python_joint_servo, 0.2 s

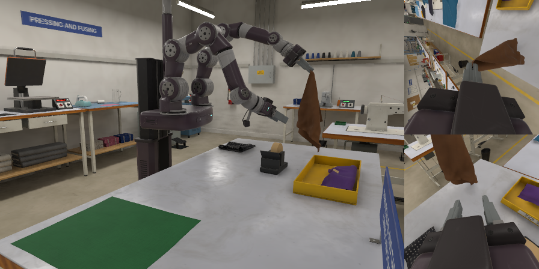R joints 5 5 52 101 124 48 -159, 513 -87 1036, 68 56 -46, 64 -77 0, 50. L joints -11 11 16 81 3 22 -93, 622 78 1249, 75 -16 -65, -63 13 -76, 2. Torso joints 740. Base. Camera 594 -1331 1195, -33 93 -19, 94 33 0
right.servo_j([0.080, 0.084, 0.912, 1.756, 2.161, 0.836, -2.781])
right.gripper.move(0.050)
left.servo_j([-0.187, 0.193, 0.274, 1.419, 0.049, 0.387, -1.628])
left.gripper.move(0.002)
torso.move(0.740)
base.move(0.000, 0.000, 0.000)

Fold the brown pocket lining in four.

left.servo_j([-0.187, 0.193, 0.274, 1.418, 0.049, 0.387, -1.629])
left.gripper.move(0.000)
